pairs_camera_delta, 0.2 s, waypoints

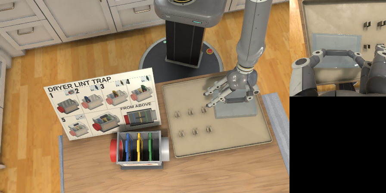R 384 9 1112, 7 64 76, -100 5 5, 64, tips 0 -47 176, 30 115 165, 0 40 178, -30 117 163. Camera 1139, -10 -37 -92

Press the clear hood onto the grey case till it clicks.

position x=-4 y=-9 z=-25 rotation rx=+0.0 ry=-0.3 rz=-0.5 grip=-14 thumb thumb_x=+0 thumb_y=+22 thumb_z=-4 index index_x=+0 index_y=-8 index_z=+5 middle middle_x=+0 middle_y=-33 middle_z=-9 ring ring_x=+0 ring_y=-8 ring_z=+6
